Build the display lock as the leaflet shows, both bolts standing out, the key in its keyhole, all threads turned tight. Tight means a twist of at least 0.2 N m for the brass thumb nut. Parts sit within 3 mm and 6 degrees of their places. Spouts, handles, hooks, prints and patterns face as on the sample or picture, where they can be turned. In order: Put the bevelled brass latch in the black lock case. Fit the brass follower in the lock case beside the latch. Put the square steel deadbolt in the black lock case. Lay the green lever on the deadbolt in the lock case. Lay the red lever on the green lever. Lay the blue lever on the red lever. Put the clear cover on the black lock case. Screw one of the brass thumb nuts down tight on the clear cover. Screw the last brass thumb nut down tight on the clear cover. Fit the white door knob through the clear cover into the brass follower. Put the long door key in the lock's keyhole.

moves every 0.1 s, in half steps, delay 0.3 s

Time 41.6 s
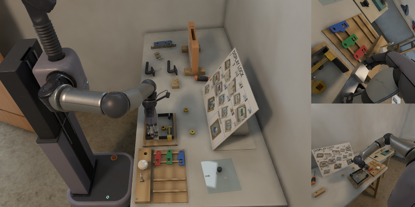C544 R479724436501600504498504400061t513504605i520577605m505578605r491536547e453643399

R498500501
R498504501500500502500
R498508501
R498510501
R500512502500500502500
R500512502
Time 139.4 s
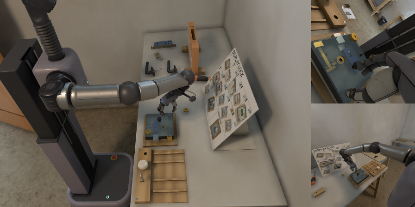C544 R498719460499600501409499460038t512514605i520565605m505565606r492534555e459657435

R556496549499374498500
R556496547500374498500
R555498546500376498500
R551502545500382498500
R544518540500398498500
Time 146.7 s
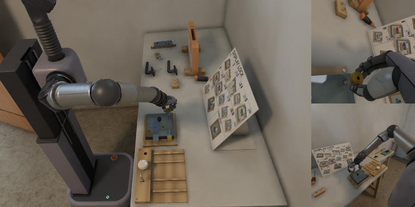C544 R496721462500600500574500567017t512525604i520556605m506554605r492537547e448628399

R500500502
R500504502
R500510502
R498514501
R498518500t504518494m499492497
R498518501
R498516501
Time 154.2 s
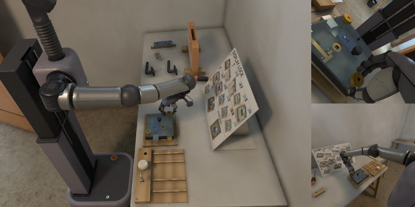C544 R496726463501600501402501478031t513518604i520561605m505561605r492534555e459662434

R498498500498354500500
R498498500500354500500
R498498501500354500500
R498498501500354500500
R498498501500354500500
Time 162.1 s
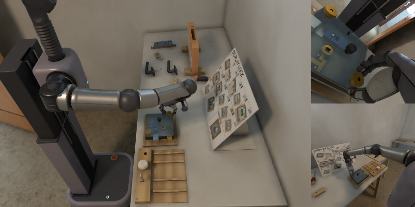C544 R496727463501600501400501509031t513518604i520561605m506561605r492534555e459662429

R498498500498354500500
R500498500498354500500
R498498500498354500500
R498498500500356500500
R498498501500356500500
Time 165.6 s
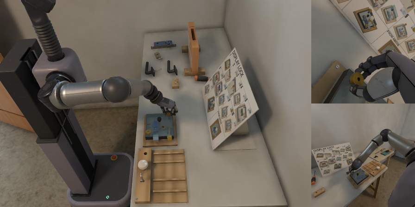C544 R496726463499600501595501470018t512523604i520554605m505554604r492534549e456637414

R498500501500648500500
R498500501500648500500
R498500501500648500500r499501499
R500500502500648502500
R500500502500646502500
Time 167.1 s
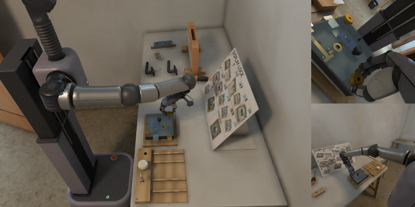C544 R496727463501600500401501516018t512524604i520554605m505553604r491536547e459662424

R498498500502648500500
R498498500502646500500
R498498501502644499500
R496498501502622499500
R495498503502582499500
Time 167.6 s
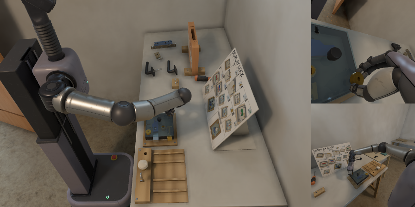C544 R496727463500600499460501592018t512524604i520555605m505554604r491536547e453658398

hold
R497498503t503517495m499493498
Rt503515496i499490497m500495499
Rt503514496i499491497
Rt502511497i499493498m500496499
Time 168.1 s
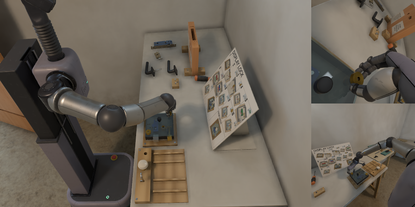C544 R496727463500600499523501597018t513524604i520555605m505554604r491536547e449649390

Rt501505499i499497499m500498499
R498498501500498500500t500499500i500501500m499500500
Rt500498500i500502500m500502500
R498498501500496500500t500497500i500503500m500503500
R498500501500494500500t500497500i500504500m500504500
R498500501500490500500t500497500i500504500m500505500r500499503
R500500502500478500500r501498505
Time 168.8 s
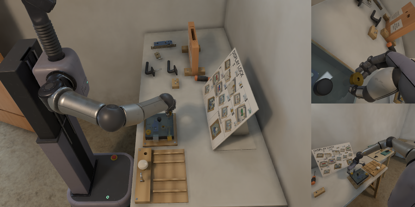C544 R496726463500600500523500597023t512521604i520557605m505556605r491536547e449650390

R500498502500462500500r501498506
R500498502500428500500r500499505
R500498502500396500500r500500504
R498498501500372500500r500500502
R497498503502362500500r500500501
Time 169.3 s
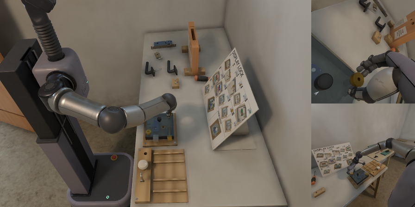C544 R496727463500600499504501600030t512518604i520561605m505561605r492534553e450654391

R497498503502356500500
R497498503502356500500
R497498503500354500500
R497496503500356500500
R496496501498356500500
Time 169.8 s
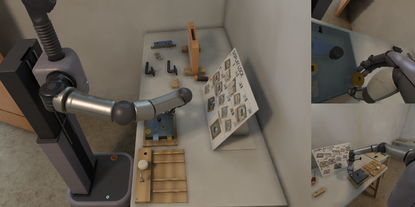C544 R496727463501600500424501565030t512518604i520561605m505561605r492534555e457661411

R496496501498356500500
R498496500498356500500
R500498502498354500500
R500498500498354500500
R500498502498356500500
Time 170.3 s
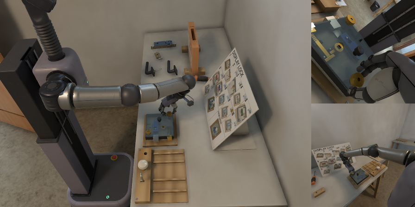C544 R496727463501600501404501473030t512518604i520561605m505561605r492534555e459662433

R498498500500356500500
R498498500500356500500
R498498500500356500500
R498498500500356500500
R496498501498356500500
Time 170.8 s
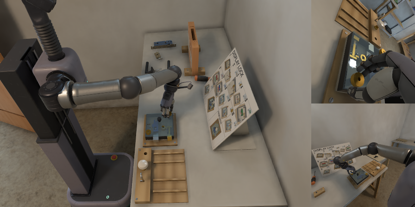C544 R496727463500600501469501405030t512518604i520561605m505561605r492534555e460654433

R496498501498356500500
R495498503498358500500
R495498503500358502500
R495498503500358502500
R496498501500356502500e473468409
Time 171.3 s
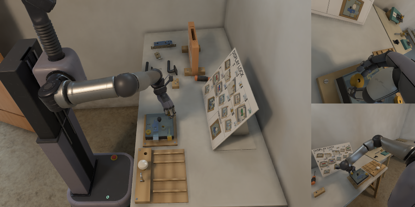C544 R497726463500600500562500422030t512518604i520561605m505561605r492534555e459642422

R496498501500356500500
R496498501500360500500
R498498501500396498500
R498498501500438498500
hold
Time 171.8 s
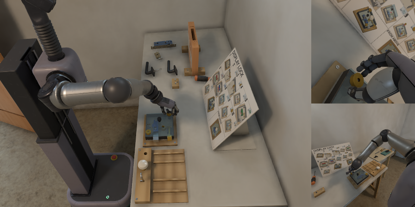C544 R496726463499600500600501507030t512518604i520561605m505561605r492534555e454635406

Rt500503500i500497500m500497500
Rt500505500i500495500m500495500
Ri500495500
Rt500504500i500495500m500495500
Rt500499500i500495500m500495500
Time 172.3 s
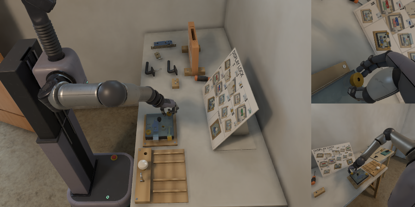C544 R496726463500600500594500534026t512520604i520558605m505558605r492534555e452633402

Rt500503499i500499499m500499499
Rt501511497i499496498m500497498r500500498
Rt502518495i499494498m500494497
Rt502519494i499492498m500493497r500500498
R500500502500514500500t501519494i499491498m500492497r500500498
R500500502500534500500i498490497m500491497r500500498
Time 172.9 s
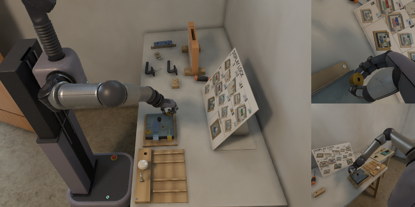C544 R496727463500600500594500534019t513523604i520554605m505555605r492534554e452633402

R500500502500570500500t501519494r500500498
R500500502500604500500t502520493r500500498
R500500500500628500500m499490496r500500498e529530573
R500500500500640500500r500500498
R498500500500644500500m499491496r500501498
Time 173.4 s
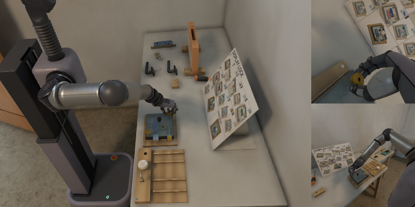C544 R496727463500600500600500505018t512524604i520553605m506555605r492534551e454635406

R498500500498646501500
R498500500498646501500
R498500500498646501500t503521493r500501499
R496500501500644500500
R496500501500644500500
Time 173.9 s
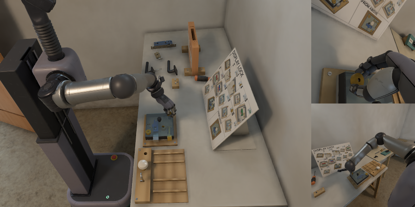C544 R496727463500600500560501420018t512524604i520553605m505554605r492535548e459642422

R496500501500644500500
R496500501500644500500
R496500501500644500500
R498500501500644500500
R498500501500644502500
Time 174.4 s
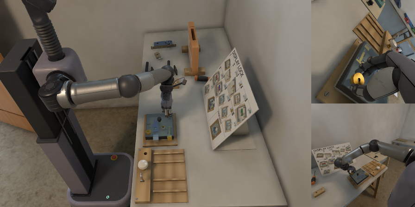C544 R496727463500600501467501406018t512524604i520553605m504554605r492536547e460654433

R498500501500644502500
R498500501500646500500
R498500501500646500500
R498498501500646500500
R498498501500646500500
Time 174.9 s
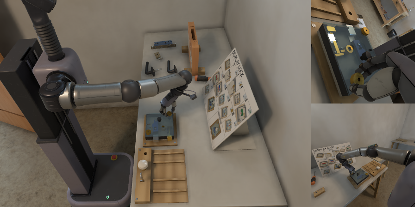C544 R496727463500600500403500476018t513524604i520553605m504554604r492536547e459662434

R500498502500646500500
R500498502500646500500
R500498502502646500500
R500498502502646500500e454480376
R500498502502644500500
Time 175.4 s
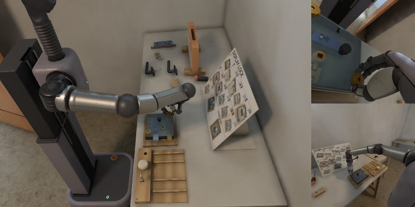C544 R496727463501600499426501568017t513524604i520553605m504554604r492536547e457661410

R500498502502640499500
R500498502502606499500
R500498502504564499500
hold
hold
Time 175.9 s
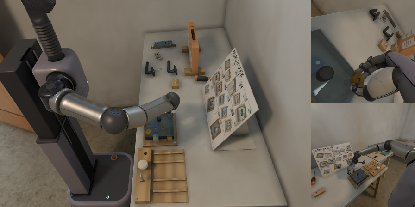C544 R496727463500600498512502599017t513524604i520554605m504554604r492536547e449654391

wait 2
Rt501512496i499494498m500495498
R500498502498498500500t500502500i500499500m500499500
Rt500499500i500501500m500501500
R500498502500496500500t500498500i500502500m500502500
R500500502500494500500t500497500i500503500m500503500
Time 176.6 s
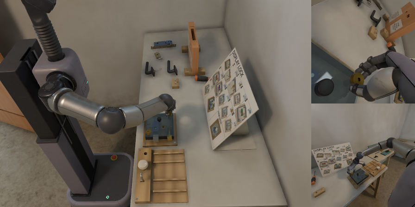C544 R496727463500600500524500597019t513523604i520554605m504555605r492536547e449651390

R500500502500488500500t500495500i500505500m500505500r500499501
R500500502500476500500t500496500m500504500r500499504
R498498501500458500500t500498500r500499504
R498498501500424500500m501501500r500499505
R498500501500390500500i500501500r500499504
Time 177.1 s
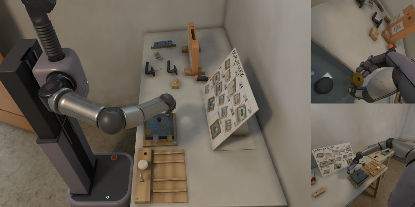C544 R496727463500600500518500598029t513518604i520560605m505560605r492535549e449653390

R500500502500364500500
R499498504502352500500r500500502
R497496505502350500500
R495496505502348500500
R495498503500348500500
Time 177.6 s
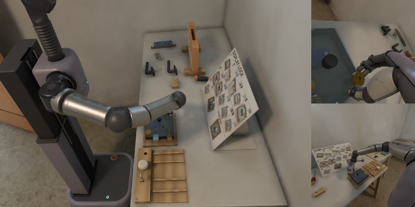C544 R497727462501600499450501587031t513517604i520561605m505561605r492534555e455661402

R496498501498348500500
R498496501498348500500
R498496500498348500500
R500496500498348500500
R500496500498348500500
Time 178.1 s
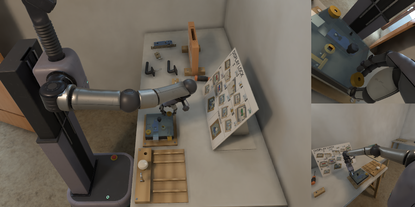C544 R496727463501600501400500502031t513517604i520561605m506561605r492534555e459663428

R500496500498348500500
R498498500498348500500
R498498500498350500500
R498498500500350500500
R498498500500350500500
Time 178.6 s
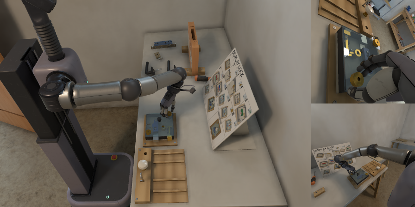C544 R496727463500600501447501415031t513517604i520561605m506561605r492534555e459657434

R498498501500350500500
R496498501500350500500
R495498503500350500500
R495498503500348500500
R495498503500348500500
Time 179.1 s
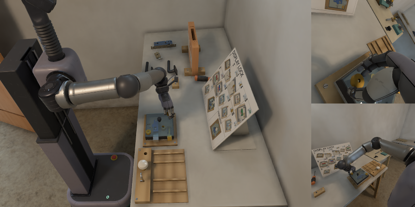C544 R497727463500600500545500411031t513517604i520561605m506561605r492534555e459645424

R496498501500348500500
R496498501500350500500e467472407
R496498501500350500500
R496498501500356500500
R498498501500394498500
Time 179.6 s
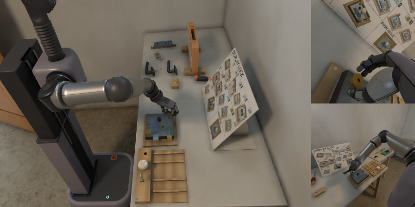C544 R496727463499600500600501492031t513517604i520561605m506561605r492534555e455636408

hold
hold
Rt500504500i500496500m500496500
R500498502500498500500t500505500i500495500
Rt500505500i500495500m500496500
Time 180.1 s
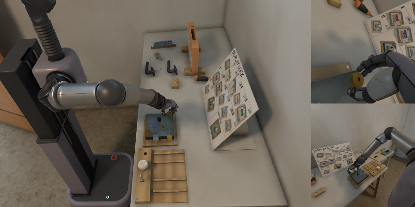C544 R496727463500600500583500556031t513517604i520561605m506561605r492534555e451632401

Rt500505500i500495500m500496500
Rt500499500i500495500m500496500
Rt500499500i500499500m500495500
Rt501511498i499496499m500497499r500500499
Rt502522493i498492497m499493497r500500498
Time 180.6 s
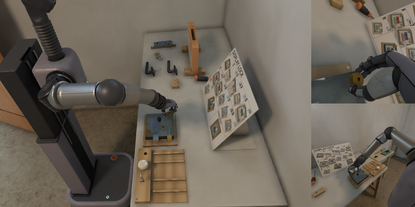C544 R496727463500600500583500556021t513521605i520555606m506555605r492534555e451631402

R498500501500504500500t502522492i498491497m499493496r500500497
R500500502500518500500t501519493
R500500502500538500500t501520493i499489497m500490496r500500498
R500500500500576500500r500500498
R500500500500610500500t502521493r500500498e521534530
R500500500500636500500t502522492r500500498
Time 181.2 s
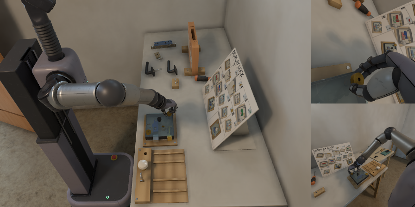C544 R496727463500600500587500550018t513524604i520554605m505555605r492534552e451632401

R500500500498648500500t503523492r500500498
R500500500498652500500t503525490i498489496m499488495r500501498
R498500500498654500500t504528489i497488496m499487495r500501498e529546592
R498500500498654500500
R498500500498654501500m500488495r500501499
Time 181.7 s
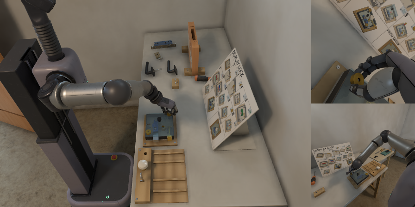C544 R496727463499600501595501468017t512524604i521553605m505554605r492534549e456638412

R496500499500652502500
R496500501500652502500
R496500501500652500500
R496500501500652500500
R496500501500652500500t504526490e499552547
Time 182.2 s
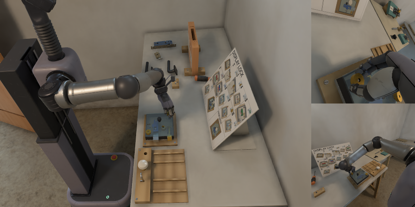C544 R497727463500600501519501402017t512524604i519553605m505554605r492536547e460649427

R496500501500652502500
R498500501500654502500
R498500501500654500500
R498500501500654500500t502525490m499489495
R498500501500652500500
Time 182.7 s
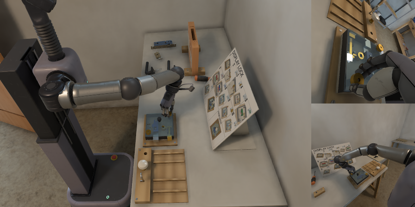C544 R496727463500600501425500434017t513524604i519553605m505554605r492536547e459659436

R498500501500652500500
R500498502500646500500
R499498504500608500500
R499498504502564500500
hold
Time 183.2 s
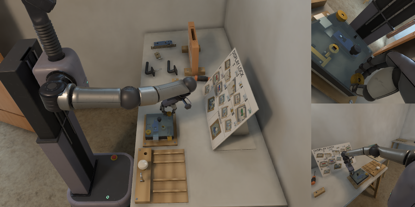C544 R496727462501600500405501531017t512524604i519553605m505554605r492536547e459662422

Rt505526490m500488495
hold
hold
R499498504500524500500
R499498504498548500500
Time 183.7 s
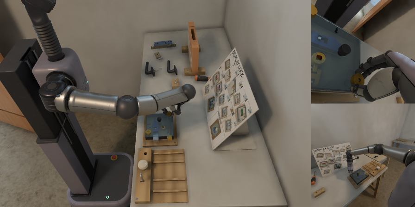C544 R496727462500600500417500556017t511524604i519553605m505555605r492536547e458662414

R499498504498570500500
R499498504500576498500
R501498504500558498500t506525491i499489496
R501498504
hold
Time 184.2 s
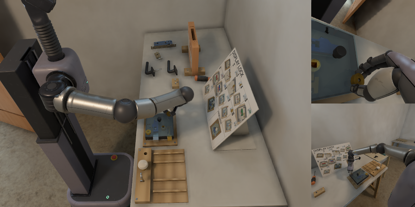C544 R496727462500600499437500578017t510524604i519552605m505555605r492536547e456661406

hold
Rt508524491i498491497m499488495
hold
R501498502500514498500t509523492
R501498502500538498500
R500498502499560498500
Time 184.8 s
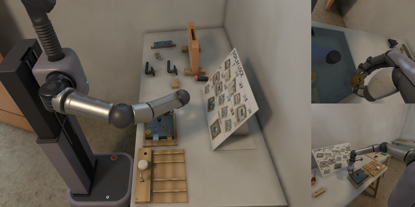C544 R496727463500600500449500586017t509524604i521552605m505555605r492536547e455660402

R500498502499576498500m500490496
R500498502500568500500t509522492
R501498502502546500500t510521493
Ri497491497m500490496
Rt511520493i497492497
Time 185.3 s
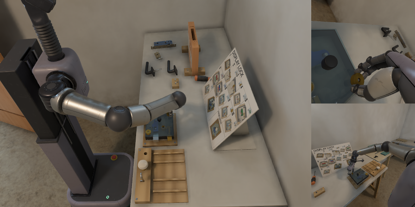C544 R496727463500600499478501597016t509525604i521552605m504554605r492536547e451657394

hold
hold
R501498502498518500500t511520493
R501498502498536500500t512521493i497491497
R501498502498550500500
